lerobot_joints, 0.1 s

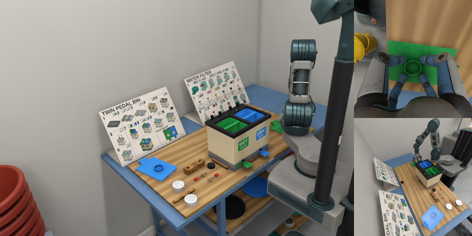R joints 29 26 8 137 0 34 -19, 360 -296 43, 0 0 -100, 81 -58 0, 54, tips 0 -37 157, 36 0 158, 0 36 157, -36 0 157. Torso joints 575. Base. Camera -431 1003 926, 72 -50 -48, -61 -79 -10
{"j1.pos": 28.5, "j2.pos": 26.4, "j3.pos": 8.2, "j4.pos": 137.3, "j5.pos": -0.2, "j6.pos": 34.3, "j7.pos": -19.0, "grip.pos": 34, "thumb_x.pos": 0.0, "thumb_y.pos": -36.6, "thumb_z.pos": 157.4, "index_x.pos": 36.3, "index_y.pos": 0.0, "index_z.pos": 157.5, "middle_x.pos": 0.0, "middle_y.pos": 36.3, "middle_z.pos": 157.4, "ring_x.pos": -36.2, "ring_y.pos": 0.0, "ring_z.pos": 157.3, "t1.pos": 574.5, "forward.pos": 0.0, "left.pos": 0.0, "turn_left.pos": 0.0}

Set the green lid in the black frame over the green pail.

{"j1.pos": 28.4, "j2.pos": 26.4, "j3.pos": 8.7, "j4.pos": 137.6, "j5.pos": -0.2, "j6.pos": 33.5, "j7.pos": -18.9, "grip.pos": 34, "thumb_x.pos": 0.0, "thumb_y.pos": -36.0, "thumb_z.pos": 157.3, "index_x.pos": 36.0, "index_y.pos": 0.0, "index_z.pos": 157.4, "middle_x.pos": 0.0, "middle_y.pos": 36.1, "middle_z.pos": 157.3, "ring_x.pos": -36.0, "ring_y.pos": 0.0, "ring_z.pos": 157.2, "t1.pos": 574.5, "forward.pos": 0.0, "left.pos": 0.0, "turn_left.pos": 0.0}
